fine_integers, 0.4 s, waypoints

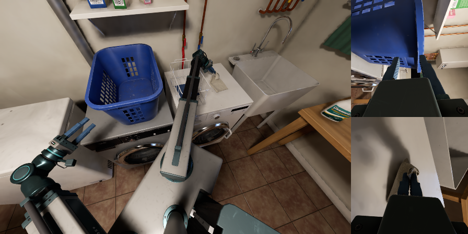R 146 -984 73, -51 -50 -70, -75 -15 65, 3. L 472 -107 233, 4 -100 -4, 1 -3 100, 40. Camera -4 -64 691, 28 -48 -83, -87 -50 0
14556,-98435,7333,19280,-13573,-1761,270,47164,-10707,23341,16057,394,263,3966

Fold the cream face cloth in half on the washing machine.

16605,-98995,5333,22427,-11345,-2680,599,47090,-10731,23237,16050,318,197,3966
